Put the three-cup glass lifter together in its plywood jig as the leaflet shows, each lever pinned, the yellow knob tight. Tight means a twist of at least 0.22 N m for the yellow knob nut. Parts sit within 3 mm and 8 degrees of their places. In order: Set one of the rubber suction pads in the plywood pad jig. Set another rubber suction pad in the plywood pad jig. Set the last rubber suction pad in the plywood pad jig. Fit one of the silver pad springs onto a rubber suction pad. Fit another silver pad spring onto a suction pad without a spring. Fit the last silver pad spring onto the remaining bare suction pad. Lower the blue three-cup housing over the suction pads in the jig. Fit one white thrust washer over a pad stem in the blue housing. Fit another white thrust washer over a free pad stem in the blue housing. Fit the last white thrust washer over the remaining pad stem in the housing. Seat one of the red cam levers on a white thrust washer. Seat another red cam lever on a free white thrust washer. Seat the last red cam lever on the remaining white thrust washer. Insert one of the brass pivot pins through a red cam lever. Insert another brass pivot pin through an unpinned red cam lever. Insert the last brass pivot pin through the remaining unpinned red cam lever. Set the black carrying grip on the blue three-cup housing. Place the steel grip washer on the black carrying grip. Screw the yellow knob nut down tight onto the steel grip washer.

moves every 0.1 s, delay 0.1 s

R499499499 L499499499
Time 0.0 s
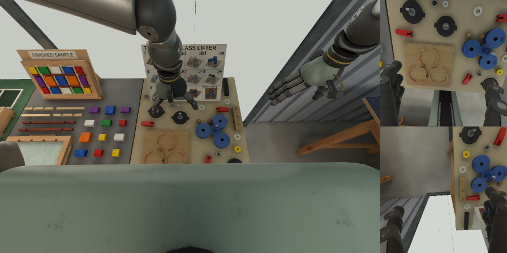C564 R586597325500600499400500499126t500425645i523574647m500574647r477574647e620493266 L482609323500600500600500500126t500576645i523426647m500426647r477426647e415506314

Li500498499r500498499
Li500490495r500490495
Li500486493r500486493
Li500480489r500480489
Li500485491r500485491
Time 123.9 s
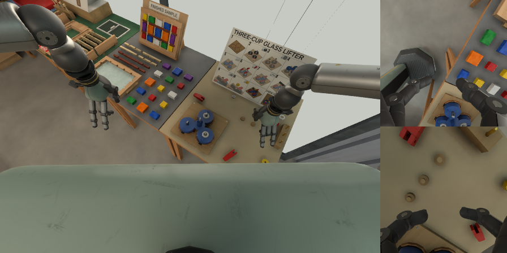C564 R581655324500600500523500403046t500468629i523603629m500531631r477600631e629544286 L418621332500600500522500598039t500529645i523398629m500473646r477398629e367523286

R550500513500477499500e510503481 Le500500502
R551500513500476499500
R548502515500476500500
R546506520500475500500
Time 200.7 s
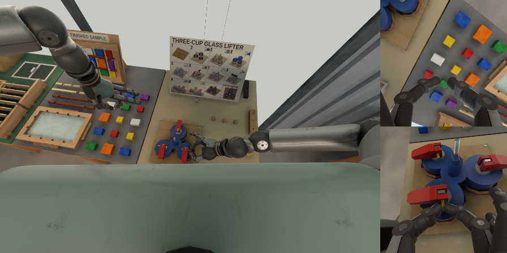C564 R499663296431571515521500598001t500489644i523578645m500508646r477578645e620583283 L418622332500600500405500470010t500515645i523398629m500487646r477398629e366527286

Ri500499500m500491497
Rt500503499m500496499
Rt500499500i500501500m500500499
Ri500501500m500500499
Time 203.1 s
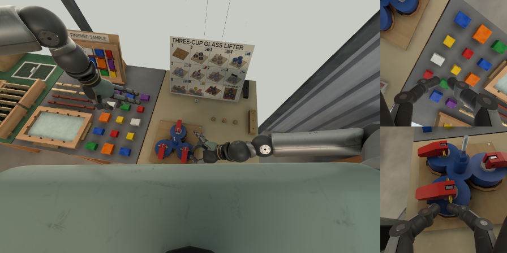C564 R500663292431571515521500598010t500485645i523602629m500513646r477603629e622583281 L418622332500600500405500470010t500515645i523398629m500487646r477398629e366527286

R518488500500499498500t500498500m500503500
R526488508498493491500t500495500m500505500
R532492519497486483500e498467529
R538493528498483478500e489465538
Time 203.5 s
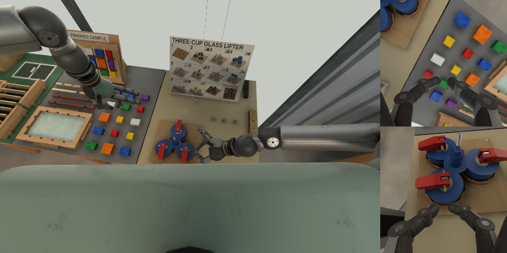C564 R507659294434575511517500599013t500484645i523602629m500515646r477603629e625577281 L418622332500600500405500470010t500515645i523398629m500487646r477398629e366527287

R539494531499482475500e482468541
R540494531501481474500e476471541
R541493530503480474500
R541493529505480474500
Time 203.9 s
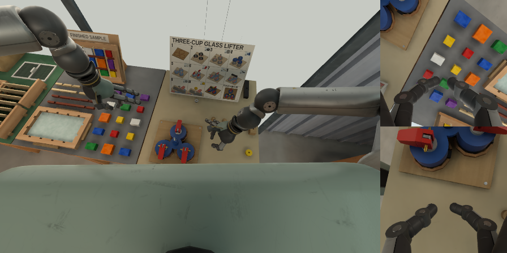C564 R526657307467594496486499599019t500481645i523602629m500518646r477603629e620563295 L418622332500600500405500470010t500515645i523398629m500487646r477398629e366527286

R540493528506481474500
R540494529508480474500e469474531
R539495529510480476500e470470527
R540495529512480477500e472468523
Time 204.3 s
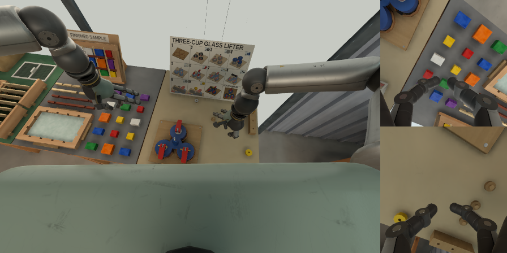C564 R542655318498600500461500592020t500480645i523602629m500518646r477603629e609553308 L418622332500600500405500470010t500515645i523398629m500487646r477398629e366527286

R541495528514481478500e476476517
R541495527515481479500
R541496526517480480500
R541496526518480482500
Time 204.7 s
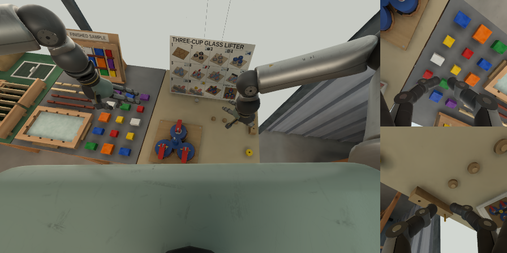C564 R563652333529592527433500575020t500480645i523602629m500518646r477603629e601543314 L418621332500600500405500470010t500515645i523398629m500487646r477398629e366527286

R541498526519481483500
R537502524518483486500e518513488
R530507519515486490500e530517477
R520512510510491493500e527518480
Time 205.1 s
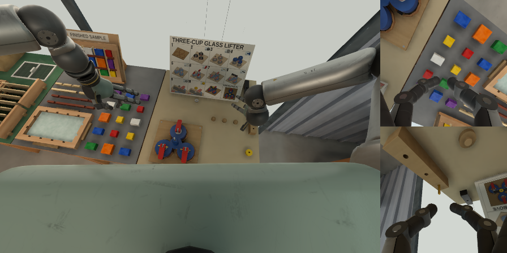C564 R579653345536574557416499554020t500480645i523602629m500518646r477603629e604546312 L418622332500600500405500470010t500515645i523398629m500487646r477398629e366528286

R510515503e514515487
R502510500e505507495
R499503499501499500500e501501498
hold
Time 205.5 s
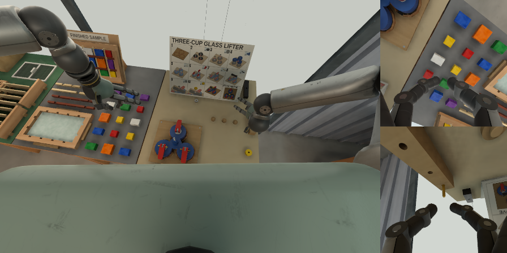C564 R582658347537569563413500550020t500480645i523602629m500518646r477603629e611552306 L418622332500600500405500470010t500515645i523398629m500487646r477398629e366527286

hold
hold
hold
R502506501e500502498
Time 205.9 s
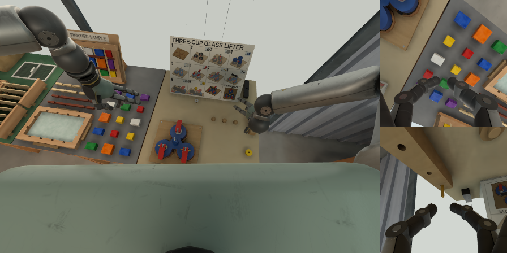C564 R582658347536568564413500549020t500480645i523602629m500518646r477603629e612552305 L418622332500600500405500470010t500515645i523398629m500487646r477398629e366527286

R503513504e501505497
R504516506e501506498
R503514505t500502500m500499500e500505499
R502508502t500505500m500496500e500502500
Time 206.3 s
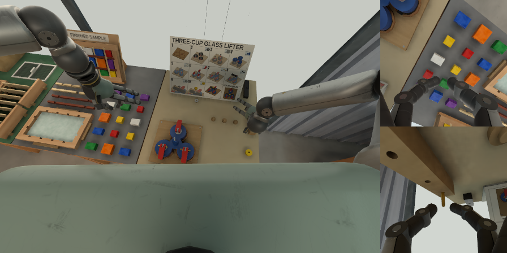C564 R584663349536568564413500549020t500480645i523602629m500518646r477603629e613554304 L418622332500600500405500470010t500515645i523398629m500487646r477398629e366527286

hold
Rt500505500m500496500
Rt500505500m500496500
R500499500t500505500m500496500
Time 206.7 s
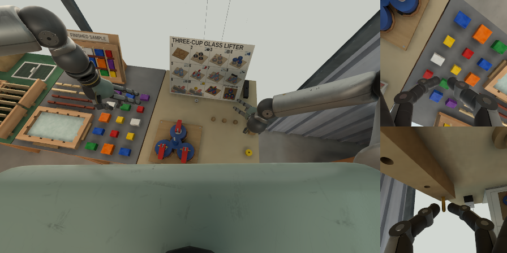C564 R584665350536568564413500549011t500485645i523602629m500514646r477603629e613555304 L418622332500600500405500470010t500515645i523398629m500487646r477398629e366527286

R500499500t500505500m500496500
Rt500505500m500496500
Rt500501500m500500501
Rt500503499i500499501m500495498r500499501
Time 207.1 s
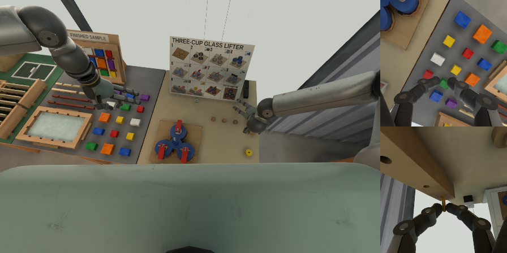C564 R584665350536568564413500549003t500490645i523602629m500511647r477603629e613554304 L418622332500600500405500470010t500515645i523398629m500487646r477398629e366527286

Rt500505497i500496504m500490495r500496503
Rt500507496i500494505m500487494r500493506
R500498499i500493506m500489495r500494505
R500489499t500508497i500492506m500488495r500494505e509501492
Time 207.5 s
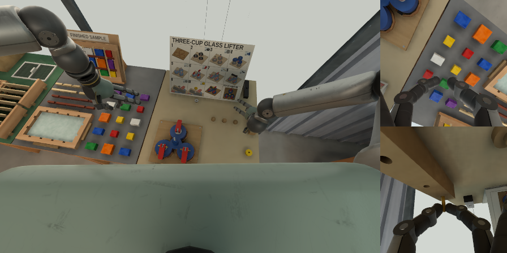C564 R584665350536568564413500549001t500491644i523597634m500509646r477598633e613554304 L418622332500600500405500470010t500515645i523398629m500487646r477398629e366527286

R500479498t500507497r500494505e517502483
R500474497499501500500t500506498i500496503m500490496r500494505e516503485
R499474496498502501500t500503499i500497502m500494498r500496502e506500494
R495480493494506504500i500499500r500499500e495501505
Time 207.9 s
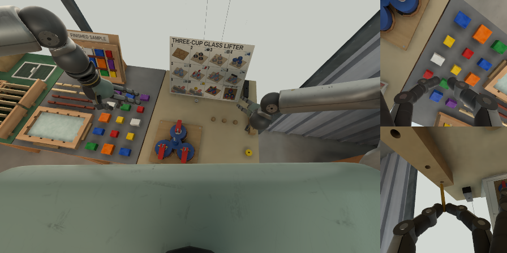C564 R584656350536569563413500550001t500491644i523591639m500509646r477591639e618555299 L418622332500600500405500470010t500515645i523398629m500487646r477398629e366528286

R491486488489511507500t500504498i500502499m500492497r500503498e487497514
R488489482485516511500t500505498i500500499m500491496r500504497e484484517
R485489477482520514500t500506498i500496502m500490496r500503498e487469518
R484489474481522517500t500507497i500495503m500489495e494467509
